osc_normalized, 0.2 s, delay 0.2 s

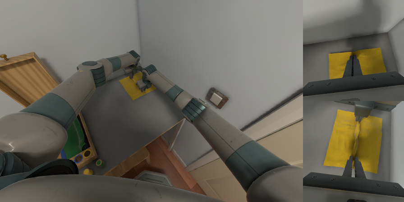R 730 188 17, 28 27 -92, 71 -71 0, 9. L 861 322 17, 27 28 -92, 71 -71 0, 3. Base. Head 10 52. Camera 131 15 675, 60 11 -79, 17 -98 0

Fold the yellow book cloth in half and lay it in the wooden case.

[0.001, 0.005, 0.087, 0.003, -0.003, -0.014, 0.93, 0.001, -0.001, 0.088, -0.003, 0.006, -0.015, 0.93, 0.000, 0.000, 0.000, 0.000, 0.000]
